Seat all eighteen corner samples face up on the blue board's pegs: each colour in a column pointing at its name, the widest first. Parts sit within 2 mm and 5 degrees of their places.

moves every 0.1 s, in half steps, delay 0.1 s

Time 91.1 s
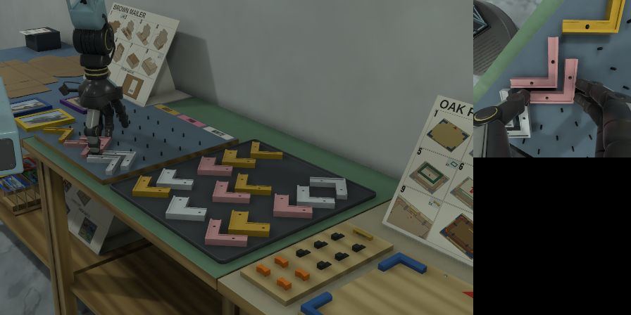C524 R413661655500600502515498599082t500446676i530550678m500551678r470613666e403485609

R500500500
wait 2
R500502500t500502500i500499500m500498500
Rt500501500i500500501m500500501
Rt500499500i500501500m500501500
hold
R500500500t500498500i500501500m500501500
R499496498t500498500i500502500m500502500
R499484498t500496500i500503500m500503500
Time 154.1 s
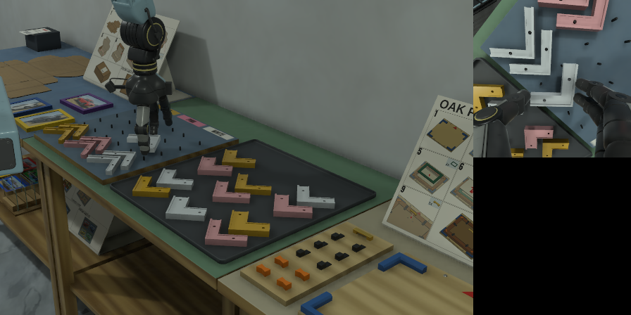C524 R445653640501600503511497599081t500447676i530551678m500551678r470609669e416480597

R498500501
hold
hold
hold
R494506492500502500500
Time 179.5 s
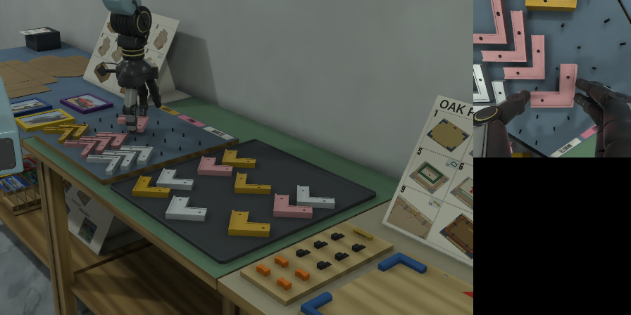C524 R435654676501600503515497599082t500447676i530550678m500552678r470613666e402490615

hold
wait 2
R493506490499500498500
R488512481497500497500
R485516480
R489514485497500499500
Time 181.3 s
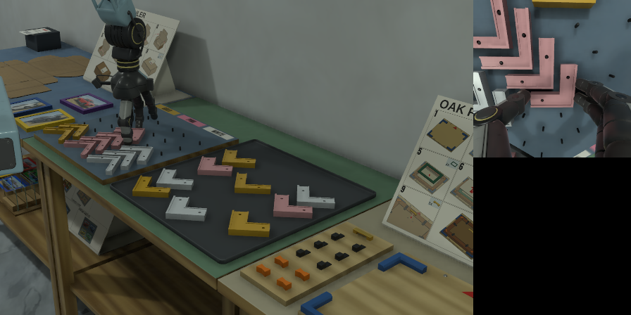C524 R432661672502600501515498599082t500447676i530550678m500552678r470613666e401493618

R500502500t500502500i500499500m500498500
Rt500499500i500499500m500499500
Ri500501500m500501500
Rt500499500
R501498497t500499500i500502500m500502500
R501494497t500498500i500503500m500502500
R500484500t500497500i500504500m500503500
R502472499500502500500m500502500r500503498
R509464492500512500500m500501500r500507495
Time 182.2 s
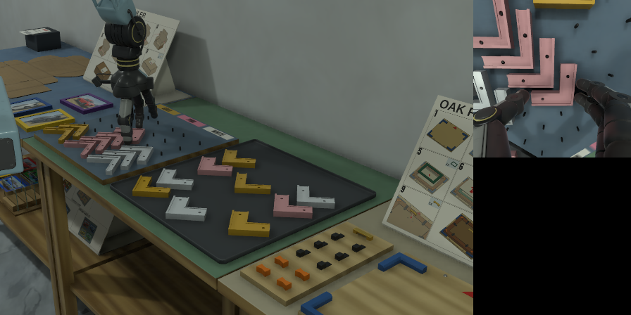C524 R432659672502600501515498599088t500444676i530554678m500555678r470613666e401493617

R520464480500524500500r500509493
R539470464499546498500r500507494
R557476449499566498500r500505496
R573488431498588501500
R584496422500600500500r500502499e505498496
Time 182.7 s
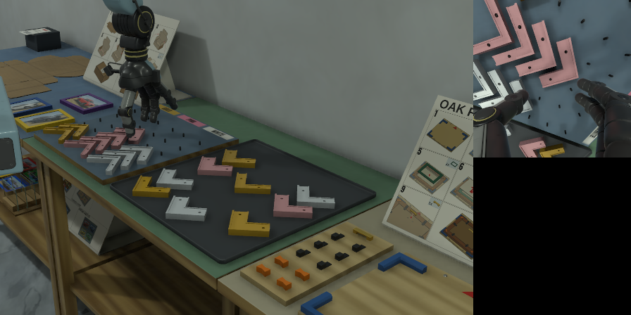C524 R441652664503600500550498586089t500443676i530555678m500555678r470624658e399487613

R592500416499610498500
R593500414499612498500
R595500413499614498500r500501499
R596504410499614498500
R594506411499614498500
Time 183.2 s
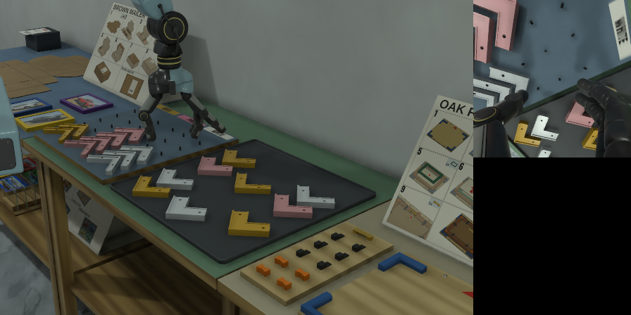C524 R464651642502600498600498506089t500443676i530555678m500555678r470623659e403488612

R597508412499612498500e531532517
R597510412499612498500e534538518
R595512413499612498500e540542517
R593512414501610497500e546544515
R591510417500606496500
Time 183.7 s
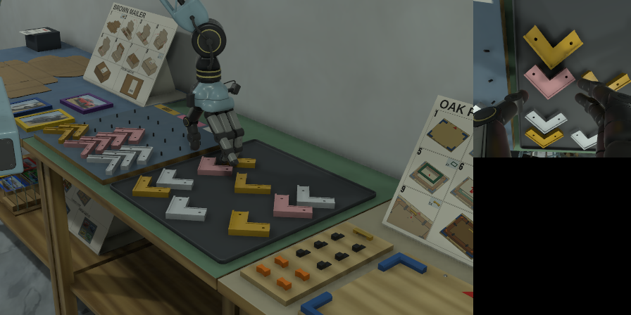C524 R488654620500600496559497419089t500443676i530555678m500555678r470623658e412496615

R580510424500596496500
R566508436499580498500
R550506454499558498500
R531504471499536498500
R513502486501516497500
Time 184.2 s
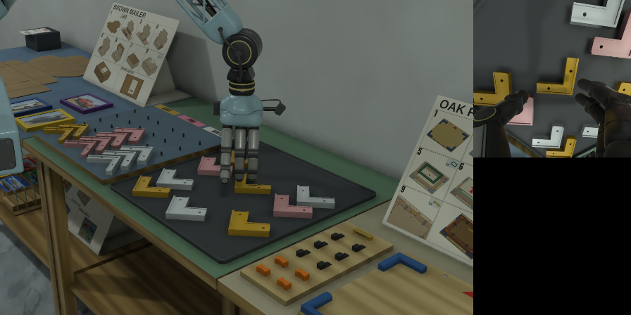C524 R505656604499600497491497400089t500443676i530555678m500555678r470623658e423506618

hold
R500500500500500500500
hold
hold
hold
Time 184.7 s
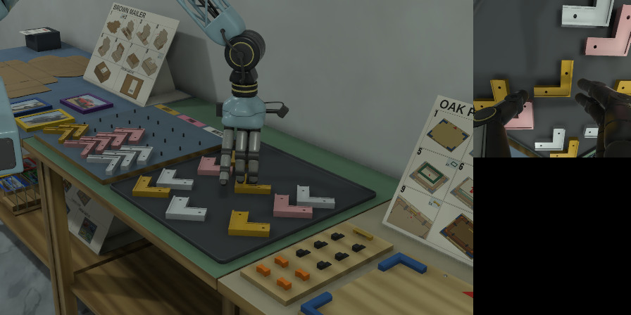C524 R506656603499600497487497401089t500443676i530555678m500555678r470623658e424507618

R501514497
R501528497
R498534496
R499528498e508520508
R499520498
R500516500
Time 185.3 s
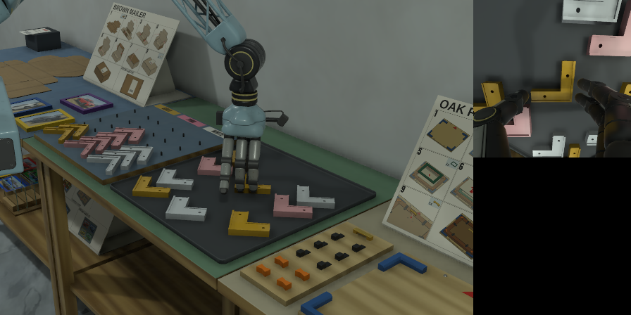C524 R506662602499600497487497401089t500443676i530555678m500555678r470623658e426510618

R502512499
R500508500
hold
hold
Rt500504500i500497500m500497499
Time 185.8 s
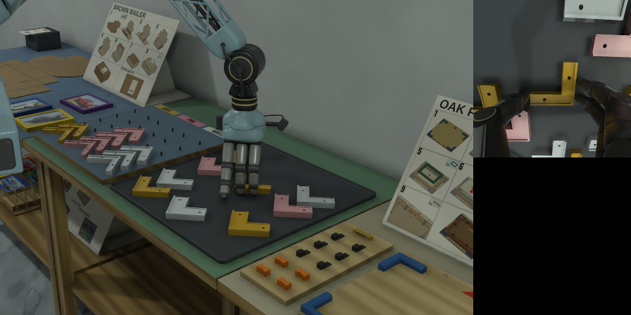C524 R506664602500600498487498401089t500443676i530555678m500555678r470623658e428512618

R500504500t500502500i500499500m500499500r500501499
Rt500506500i500496500m500497500r500499500
Rt500510500i500493500m500494500r500496503
Rt500512500i500492500m500492500r500493506
Rt500512500i500493500m500493500r500494505
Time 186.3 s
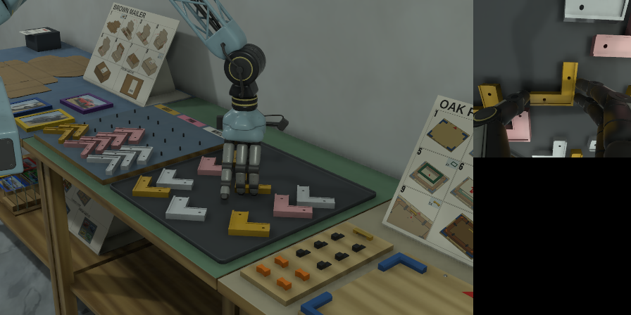C524 R507664602500600498487498401082t500446676i530550678m500551678r470617664e428511618

R497502499t500510500r500495504
R497498499t500508500i500496500m500495500r500495503
R499486498t500506500i500497500m500497500r500497502
R498472501t500504500i500498500r500502499
R487462510500490500500t500503500i500499500m500498500r500507495
R471460523500476500500r500509494
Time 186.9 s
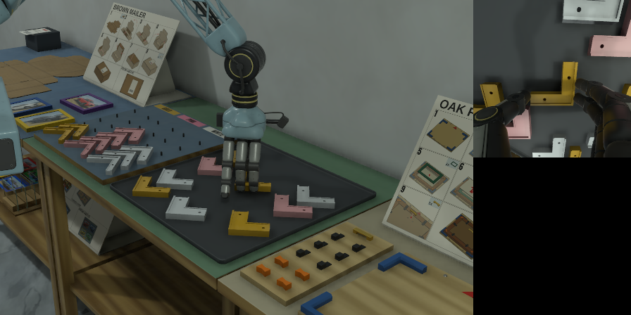C524 R506661602500600497487497401081t500447676i530550678m500551678r470607671e426510618

R446464545500454500500r500507495
R422468566497432499500t500504500i500497500m500497500
R398476588499412498500m500496500e421448499
R382482601500400500500r500499500
R372490608498392501500
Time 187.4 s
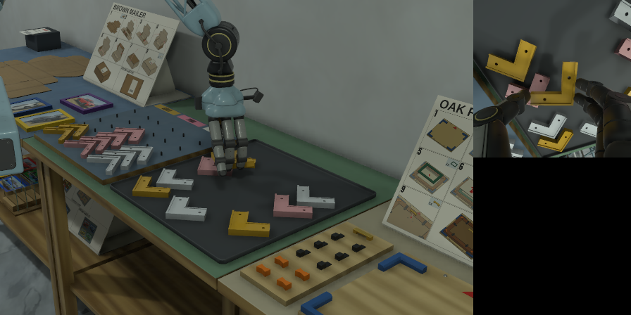C524 R491653615502600497533497406082t500447676i530551678m500552679r470617664e413498617

R369494611498388501500r500499501
R366498613501386502500r500495503
R368500614501386502500
R369500611501386502500r500498501
R368502614501388502500r500498501e450492506
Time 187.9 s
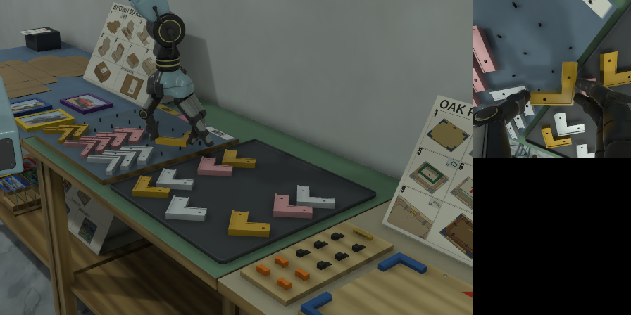C524 R459652643503600499597496475081t500447676i530550678m500551679r470610668e396488615

R369504611501388502500
R369506611501388502500
R370504608503388501500
R378504605503394501500
R390502593503406501500
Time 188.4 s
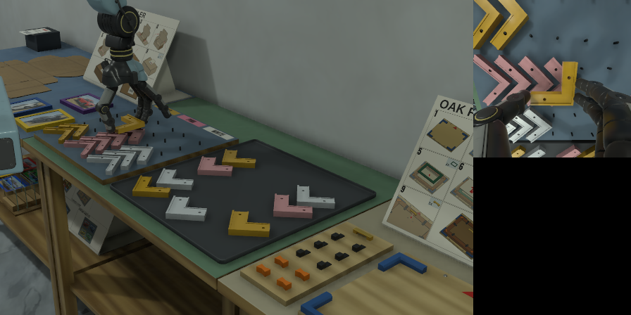C524 R426653672502600502573497569081t500447676i530550678m500551679r470609669e385489617

R408504579500420500500
R435502556503442501500
R457502536503464501500
R483500516503484501500
hold
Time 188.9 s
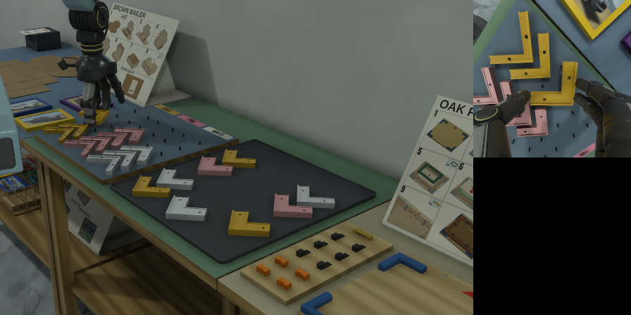C524 R405654690501600503518497598081t500447676i530550678m500551679r470609669e382493621

R500500500500500500500
hold
hold
hold
hold
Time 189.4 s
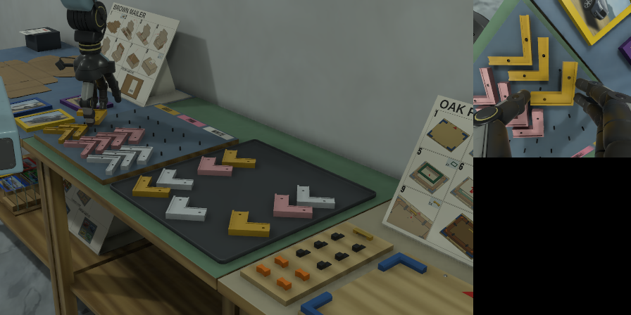C524 R404654691501600503515497599081t500447676i530550678m500551679r470609669e381493621

hold
R497504493498498501500
R492510486
R491516484
R491516489498500501500
